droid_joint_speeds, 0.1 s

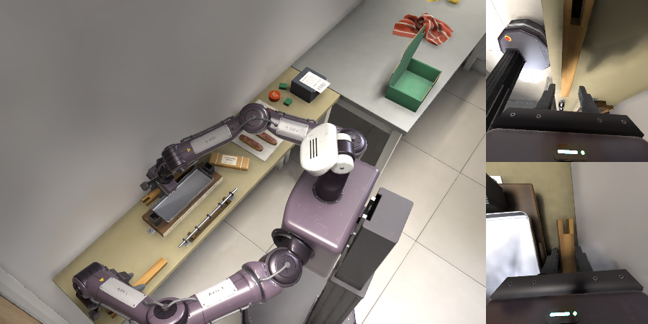R joints 96 -8 -124 52 -51 12 -102, 645 66 820, 30 12 -95, 94 -18 28, 32. L joints 108 61 -132 71 -67 51 1, 483 389 858, -9 -57 -82, 99 -16 0, 46. Torso joints 664. Base. Camera -26 623 2230, 27 -49 -83, -86 -51 2

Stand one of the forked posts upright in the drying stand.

[-0.03, -0.04, -0.03, -0.10, 0.01, 0.07, -0.03, 0.80, -0.01, -0.01, 0.00, -0.01, 0.00, 0.01, 0.00, 0.58, 0.000, 0.000, 0.000, 0.00]
